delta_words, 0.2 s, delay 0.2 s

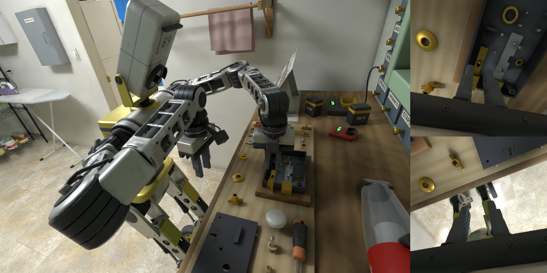R -58 380 453, 0 100 0, -52 0 -86, 30. L 151 445 514, 0 100 0, 95 0 -32, 17. Base. Camera 539, -7 52 85, 99 14 0

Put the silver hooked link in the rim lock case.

R right 0 tipaway 0 L right 28 up 4 away 91 ccw 33 open 53 B500500500
